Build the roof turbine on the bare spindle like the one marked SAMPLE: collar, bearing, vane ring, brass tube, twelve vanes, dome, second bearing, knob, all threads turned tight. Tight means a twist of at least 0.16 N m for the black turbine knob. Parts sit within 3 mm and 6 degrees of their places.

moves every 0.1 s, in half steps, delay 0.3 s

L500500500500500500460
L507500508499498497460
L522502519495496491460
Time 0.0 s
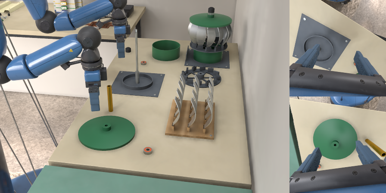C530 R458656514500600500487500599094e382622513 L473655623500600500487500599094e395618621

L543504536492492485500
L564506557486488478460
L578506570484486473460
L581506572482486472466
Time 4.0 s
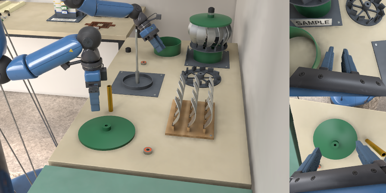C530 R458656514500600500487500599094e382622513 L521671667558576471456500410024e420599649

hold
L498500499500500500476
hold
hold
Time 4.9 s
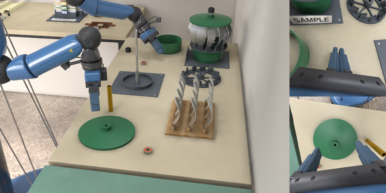C530 R458656514500600500487500599094e382622513 L521674667558576471456500410004e422597650

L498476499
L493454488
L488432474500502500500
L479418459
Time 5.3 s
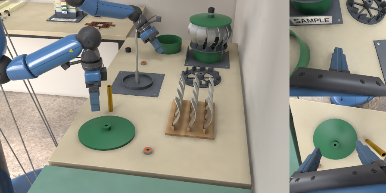C530 R458656514500600500487500599094e382622513 L521673667558576471456500410000e422598649

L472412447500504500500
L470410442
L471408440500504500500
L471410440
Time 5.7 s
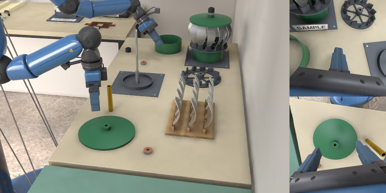C530 R458656514500600500487500599094e382622513 L518660662558576471455500410000e413606643

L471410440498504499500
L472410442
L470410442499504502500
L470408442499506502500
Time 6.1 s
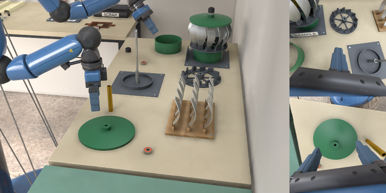C530 R458656514500600500487500599094e382622513 L512640649557577471454500411000e406612636

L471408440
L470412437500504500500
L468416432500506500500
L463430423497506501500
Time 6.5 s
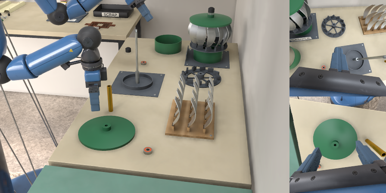C530 R458656514500600500487500599094e382622513 L505620637556577469451500413000e405613633

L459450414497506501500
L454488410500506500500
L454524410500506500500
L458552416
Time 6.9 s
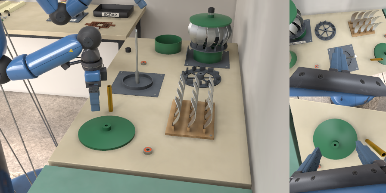C530 R458656514500600500487500599094e382622513 L499604624556577468449501414000e408612629

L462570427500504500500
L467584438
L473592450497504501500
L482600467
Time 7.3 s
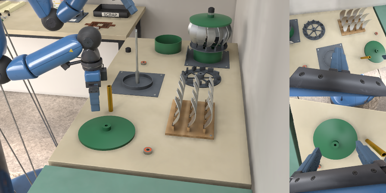C530 R458656514500600500487500599094e382622513 L489606602554577465446500416000e399616621

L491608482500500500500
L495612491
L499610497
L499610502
